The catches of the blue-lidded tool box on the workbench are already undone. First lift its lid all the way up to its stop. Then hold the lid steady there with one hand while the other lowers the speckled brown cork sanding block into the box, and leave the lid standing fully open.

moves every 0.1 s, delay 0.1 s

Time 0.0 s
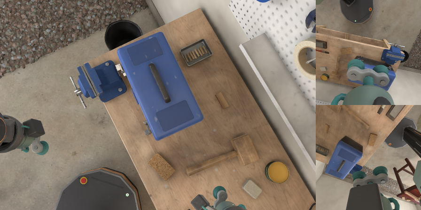C580 R541656217492599514471511405040e485603172 L436649257508600497460506591040e375605210

hold
Re500499496 L500500500
Re500496489
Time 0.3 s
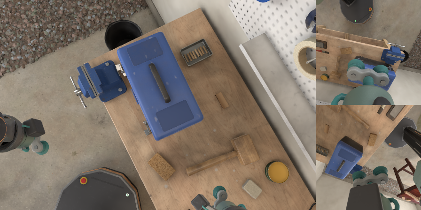C580 R541656217492599514471511405040e485603171 L436650257508600496460506591040e375605210

Re500495484
Re500495484
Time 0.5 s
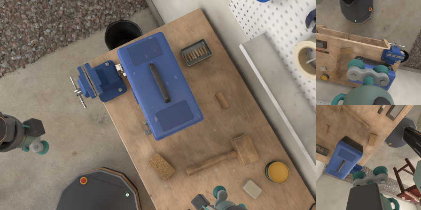C580 R541656217492599514471511405040e486603169 L436649257508600496460506591040e375605210

R497503500500498500500 L500501500501502499500
R494511502500496499500 L502504501504505497500
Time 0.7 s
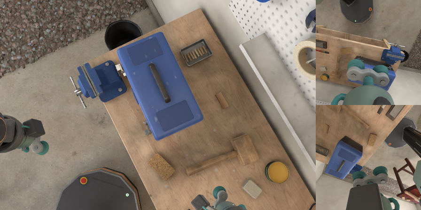C580 R541657217492599514472511405040e486602166 L436649256508600497460506592040e375605210

R489524505499491498500 L505509502508509493500
R482538508498485497500 L507514503512515489500
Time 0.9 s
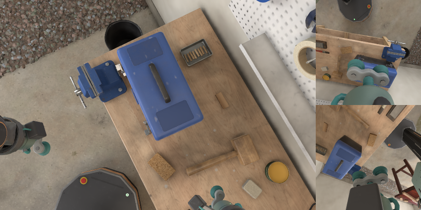C580 R539660217492599514476511404040e484602167 L438651256511599500465503594040e372605212

R477549510498481497500 L508517504516520485500
R475554510498480497500 L510519504518522483500
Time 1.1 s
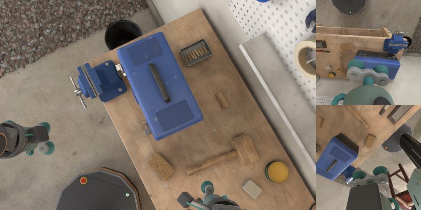C580 R535670219493599511489510401040e478604174 L439654257520598508478496597040e364606217

R475555510498479497500e474518533 L512519502519523482500
R476556509498478497500e480514522 L513519501520523482500
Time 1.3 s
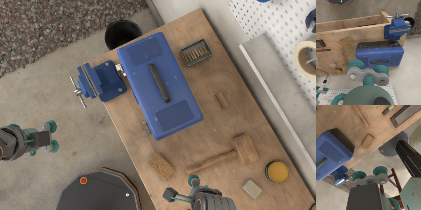C580 R529682222493599508504509400040e472607183 L441659258534592517493485599040e354608223

R476557508498478497500e488509513 L514519501520523482500
R475556508498479497500e496505508 L513520501519524483500
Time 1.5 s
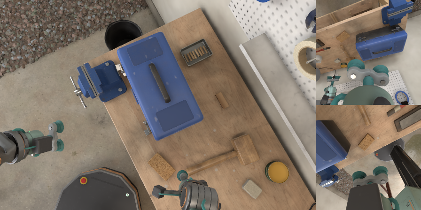C580 R524694224494600506521507402040e468611189 L444663258549584523507470595040e346612228

R475555510499479497500e503504507 L512521502519524483500
R475555511499480497500e510505509 L512521504519523482500
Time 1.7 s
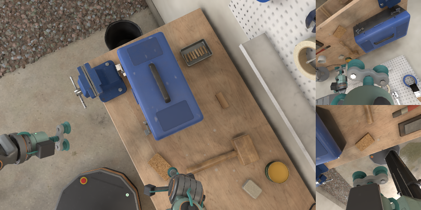C580 R519707226495600504536505407040e467612191 L447667258563574524519455587040e340616233

R475555510499482497500e516508512 L512521504519523482500
R475555510499482497500e521511516 L512521503519523483500
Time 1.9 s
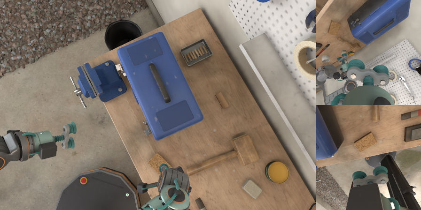C580 R513719229497600502550504413040e469613193 L450672259576561521526440576040e336622239

R477554510499483498500e519518523 L512521503520523483500
R481551511499487498500e516524528 L512522503520523483500
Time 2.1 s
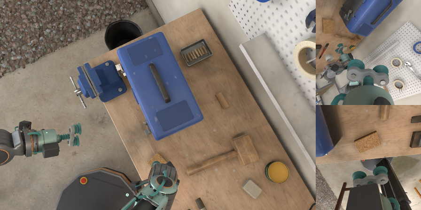C580 R508731231498600501561502421040e473616196 L453676260586548515530427561040e332630245

R487549511500491498500e516527529 L511522504519524483500
R495545511500495499500 L511522505519524483500
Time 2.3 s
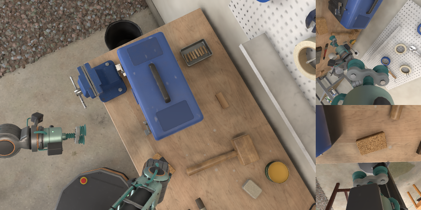C580 R504743233500600500568500426040e477621203 L455681260593536506530416544040e331640252

R500542510500498500500 L512522504520524483500
R503538510 L513522503520523483500
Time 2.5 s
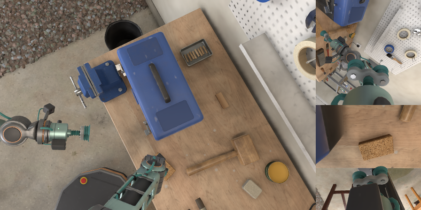C580 R504753236500600499570499429040e480628209 L458685261597524493525407527040e331650258

R503531508 L513522502519524483500
R502521505 L512522501519524483500
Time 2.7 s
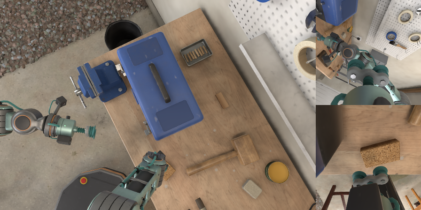C580 R504761238500600499570499429040e483635215 L461690262597514479516402509040e334658263

R501512502 L511521502519523483500
L511520502518522484500
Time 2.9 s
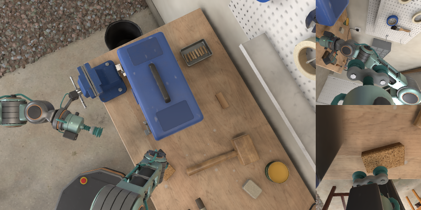C580 R505765239500600499570500429040e484639217 L463694262593506463504400493040e339666266

L510516501515518487500
L507511500510512491500
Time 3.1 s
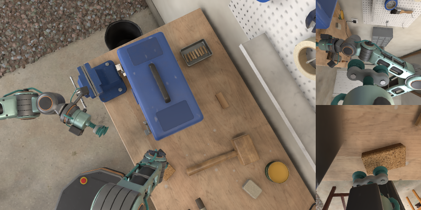C580 R505765239500600500570500429040e484640218 L466698263586502449490402481040e347673269

L503506499505506495500
L501502499502502498500
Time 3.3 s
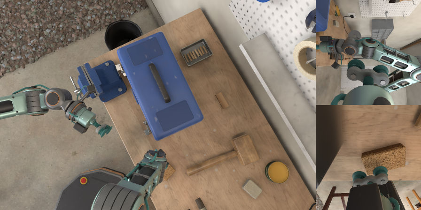C580 R505765239500600500570500429040e484640218 L467700263582500443483405475040e352677270

R499499500
L500500500500500500500
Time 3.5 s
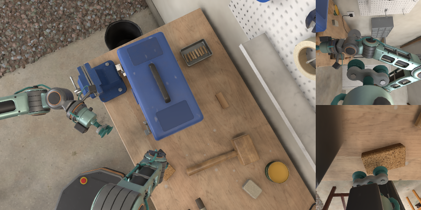C580 R505765239500600500570500429040e484640218 L467700263581500442482405475040e353677270

hold
R500503500
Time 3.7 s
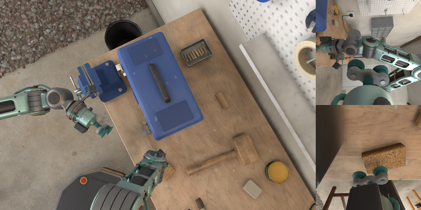C580 R505765239500600500570500429040e484640218 L467701263581500442482405475040e353678270

R500507499500501500500
R499511498500502500460
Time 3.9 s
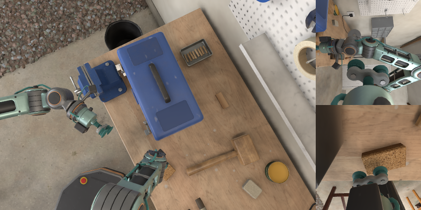C580 R505766239500600500570500428040e484640218 L467701263581500442482405475040e353678270

R499513498
R500512499
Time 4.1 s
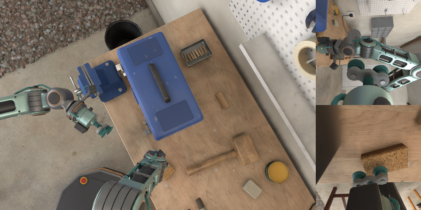C580 R504769238500600499569500427040e485642219 L467701263581500442482405475040e353678270

R500510500
R500508500
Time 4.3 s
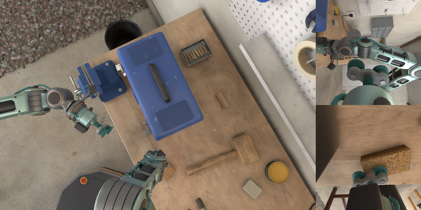C580 R505771239500600500569500427000e486644220 L467701263581500442482405475040e353678270

R500506499
R500504499
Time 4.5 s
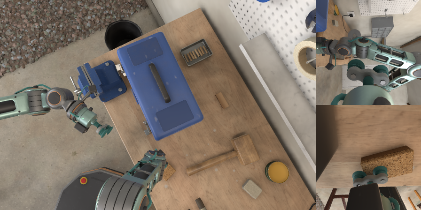C580 R505773239500600499569499427000e486646221 L467701263581500442482405475040e353678270

hold
L501500501
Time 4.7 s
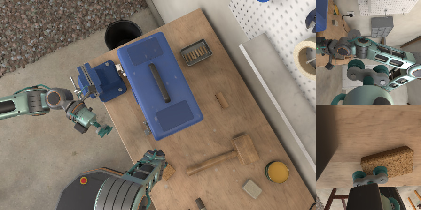C580 R505773239501600499569499427000e486646221 L467700263581500442482405475040e353677270

hold
hold
R499497499 L501500499
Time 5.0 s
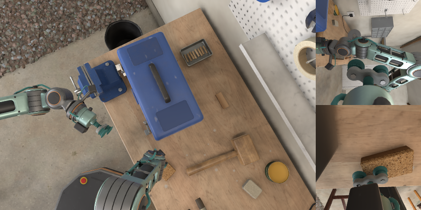C580 R505773239501600499569499427000e485646221 L467700263581500442482405475040e353678270

R498489499 L502501499
R497474499 L504501498
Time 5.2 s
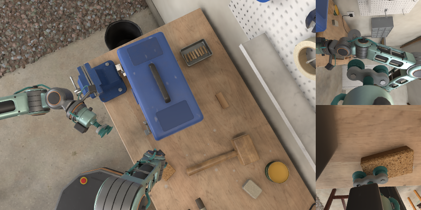C580 R504772238501600499569498427000e485646221 L467700263581500442482405475040e353678270

R496462498502500502500 L505501496
R498453497505500505500 L505501494
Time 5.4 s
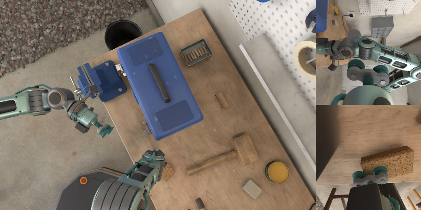C580 R504767238501600499569498427000e484641219 L468701263581500442482405475040e354678270

R502449496508499509500 L505502494
R508446495512498515500e531458455 L506502495
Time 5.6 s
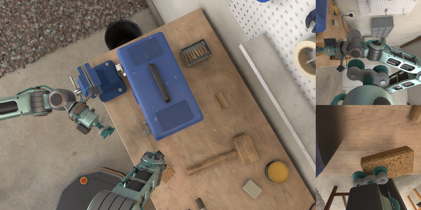C580 R503757238499600501569501427000e483633213 L469701261581500442482405475040e355678270

R512444495516498519500 L507502496
R514443495518498522500 L508502496
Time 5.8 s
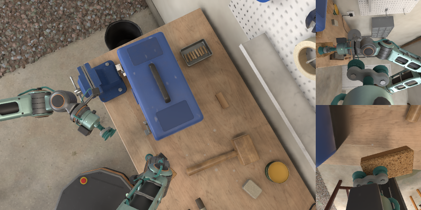C580 R504745237490599509569513429000e488624204 L470702260581500442482405475040e356678270

R514445494519497523500 L507502495
R512454493520497524500 L506502495
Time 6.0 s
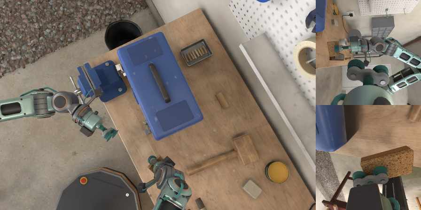C580 R507733236476595521567532433000e499616191 L472702260581500442482405475040e357678270

R510464492521497525500 L505502496
R509474492521497525500 L505503497
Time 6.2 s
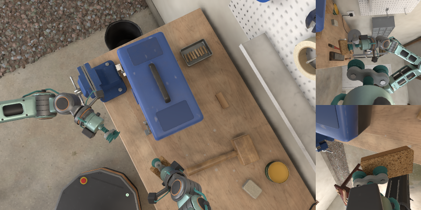C580 R510722234460586533561552440000e510613178 L473702258581500442482405475040e358678270

R508481492522497525500 L506503497
R507483491523497526500 L506502496
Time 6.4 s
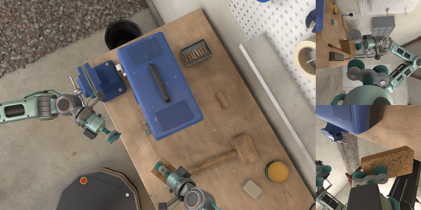C580 R512716232446572544552569451000e523617167 L474703258581500442482405475040e359679270

R506484491522497526500 L506502495
R501486496521497525500 L505502495
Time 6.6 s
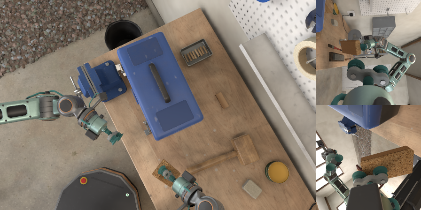C580 R513712230433553552539585464000e535624157 L476704257581500442482405475040e360679270

R493489503519498522500 L505502496
R480496516515499517500 L504502497
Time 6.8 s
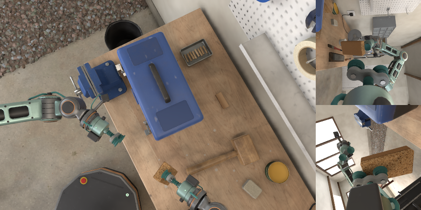C580 R514709228424532557524595479000e545634151 L477704255581500442482405475040e362679270

R467502528511499513500 L504503498
R461505535508499510500 L504503498
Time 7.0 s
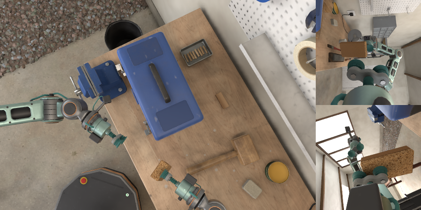C580 R510708231421516559513599490000e551644151 L478704254581500442482405475040e363679270

R460505535506499507500 L503502498
R469504526505500505500 L501501498
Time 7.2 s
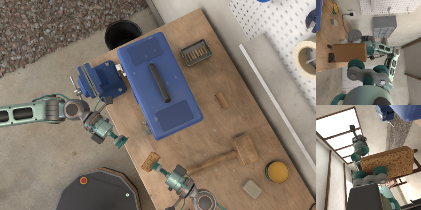C580 R502709239419507558506600495000e554651158 L480705254581500442482405475040e364680270

R480503515503500504500 L500500497
R490502506502500503500
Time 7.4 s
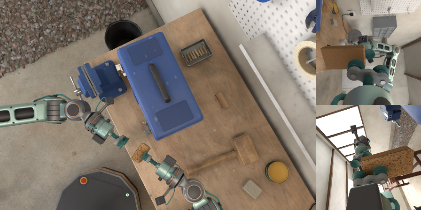C580 R495710245419503558503600498000e553654166 L480705254581500442482405475040e365680270

hold
L500500500
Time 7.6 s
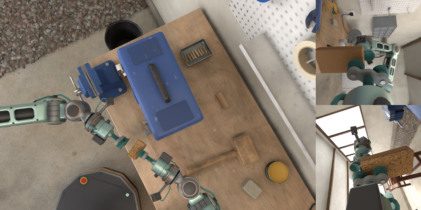C580 R493710247418502558501600499000e553655169 L480705253581500442482405475040e365680270

R499500501501500502500
hold
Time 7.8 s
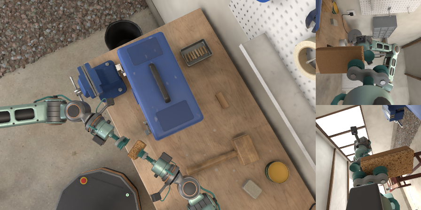C580 R493710247419502558501600499000e553656169 L481705253581500442482405475040e365680270

R499500500502500502500
hold
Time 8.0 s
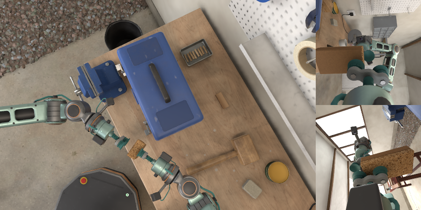C580 R493710247419501558501600499000e553656169 L480705253581500442482405475040e365680270

hold
R499499500501500502500 L506503496500500499460
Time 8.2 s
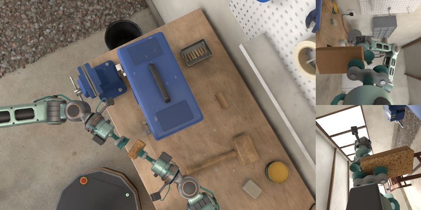C580 R493710247419501558501600500000e553656169 L480705253581500442482405475040e365680270

L512506493
L513505492501500499500
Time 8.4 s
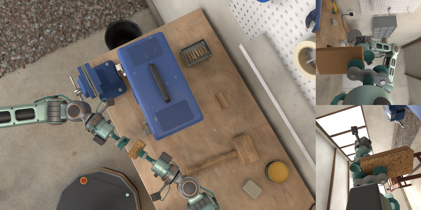C580 R493710247419500558500600500000e553656169 L481706252581500442482405475040e366680270

L509502494
L506500495
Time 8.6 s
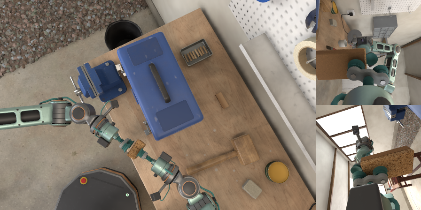C580 R493710247419500558500600500000e553657169 L485707251581500442481405474000e369681269

L503499496
L503500497
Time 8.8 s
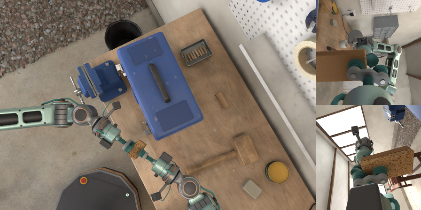C580 R493710247419500558500600500000e553657169 L486707250582501442482405473000e370681269

hold
hold
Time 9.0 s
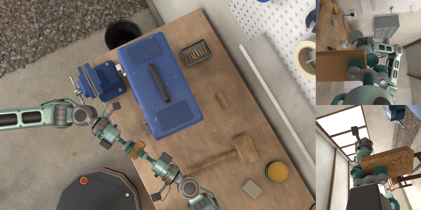C580 R493710247419500558500600500000e553657169 L486707250582502442483405473000e370680269

hold
R497499500500500500530
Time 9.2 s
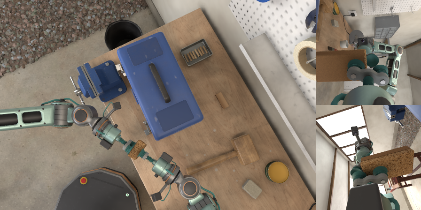C580 R493710247419500558500600500000e553657169 L486707250582502443483405472000e371680269

hold
hold
